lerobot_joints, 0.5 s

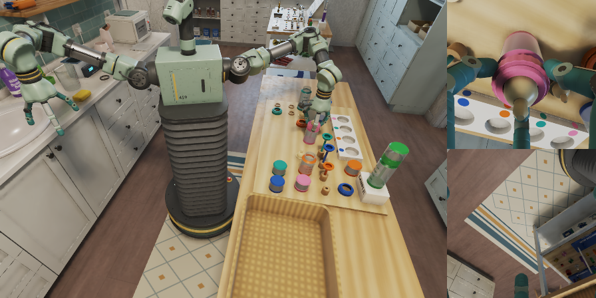R joints 6 117 11 107 -99 119 70, 320 -469 302, 0 0 -100, 0 100 0, 142, tips 0 -82 147, 71 41 147, -71 41 147. L joints 54 115 -62 120 -108 93 -165, 220 549 115, 1 0 -100, -82 -57 -1, 51, tips 0 32 146, 29 -17 146, -29 -17 146. Torso joints 341. Base. Camera 1047 31 780, -73 8 -68, 12 99 0
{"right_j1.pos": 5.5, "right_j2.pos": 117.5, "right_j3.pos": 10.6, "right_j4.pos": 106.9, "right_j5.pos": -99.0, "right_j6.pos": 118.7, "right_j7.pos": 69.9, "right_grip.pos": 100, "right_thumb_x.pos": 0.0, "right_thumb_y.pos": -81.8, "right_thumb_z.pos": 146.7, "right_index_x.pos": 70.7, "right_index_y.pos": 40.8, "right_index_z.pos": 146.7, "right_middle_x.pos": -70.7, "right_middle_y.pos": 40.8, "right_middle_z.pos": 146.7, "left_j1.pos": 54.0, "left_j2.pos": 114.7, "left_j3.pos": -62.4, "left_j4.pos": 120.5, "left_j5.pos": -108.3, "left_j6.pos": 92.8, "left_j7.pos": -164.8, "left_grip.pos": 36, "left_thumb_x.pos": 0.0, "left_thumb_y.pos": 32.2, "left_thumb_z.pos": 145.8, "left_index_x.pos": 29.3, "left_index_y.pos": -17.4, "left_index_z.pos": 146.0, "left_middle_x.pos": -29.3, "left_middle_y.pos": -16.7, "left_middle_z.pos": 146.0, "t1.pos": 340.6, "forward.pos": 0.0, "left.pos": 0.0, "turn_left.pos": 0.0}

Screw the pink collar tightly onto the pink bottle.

{"right_j1.pos": 5.5, "right_j2.pos": 117.5, "right_j3.pos": 10.5, "right_j4.pos": 106.9, "right_j5.pos": -99.0, "right_j6.pos": 118.7, "right_j7.pos": 69.8, "right_grip.pos": 100, "right_thumb_x.pos": 0.0, "right_thumb_y.pos": -81.8, "right_thumb_z.pos": 146.7, "right_index_x.pos": 70.7, "right_index_y.pos": 40.8, "right_index_z.pos": 146.8, "right_middle_x.pos": -70.7, "right_middle_y.pos": 40.8, "right_middle_z.pos": 146.8, "left_j1.pos": 54.2, "left_j2.pos": 114.7, "left_j3.pos": -62.1, "left_j4.pos": 120.4, "left_j5.pos": -108.3, "left_j6.pos": 93.4, "left_j7.pos": -160.8, "left_grip.pos": 45, "left_thumb_x.pos": 0.0, "left_thumb_y.pos": 41.5, "left_thumb_z.pos": 145.9, "left_index_x.pos": 37.0, "left_index_y.pos": -22.2, "left_index_z.pos": 146.3, "left_middle_x.pos": -36.4, "left_middle_y.pos": -20.9, "left_middle_z.pos": 146.3, "t1.pos": 340.5, "forward.pos": 0.0, "left.pos": 0.0, "turn_left.pos": 0.0}
